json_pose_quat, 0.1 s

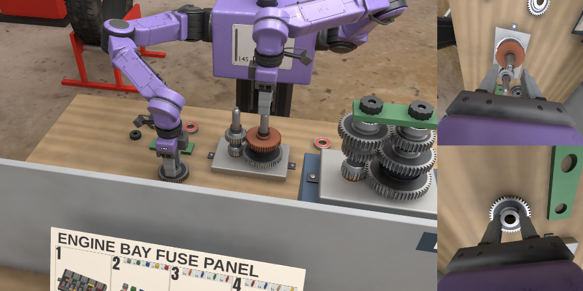R 564 -194 830, 0 0 -100, -100 3 0, 38. L 478 42 1009, 0 0 -100, 100 -3 0, 48. Base. Camera 1388 95 1662, -74 -14 -66, -18 98 -1
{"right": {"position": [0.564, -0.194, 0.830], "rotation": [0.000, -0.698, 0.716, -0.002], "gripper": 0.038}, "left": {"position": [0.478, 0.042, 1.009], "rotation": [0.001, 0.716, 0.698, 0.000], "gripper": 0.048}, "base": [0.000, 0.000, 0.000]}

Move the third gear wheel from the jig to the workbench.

{"right": {"position": [0.564, -0.194, 0.832], "gripper": 0.001}, "left": {"position": [0.478, 0.043, 0.982]}}
